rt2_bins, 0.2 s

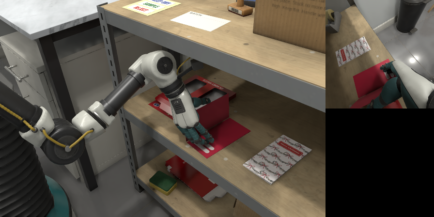R 643 -405 59, 74 -8 -67, -58 -58 -57, 96, tips 15 -12 123, 21 106 124, 4 106 125, -11 106 122, -28 104 102. Camera 118 -886 619, 49 65 -58, 75 -65 -9

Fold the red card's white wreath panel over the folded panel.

0 128 127 128 128 128 128 0 128 128 128 128 128 128 128 128 128 128 128 128 128 128 128
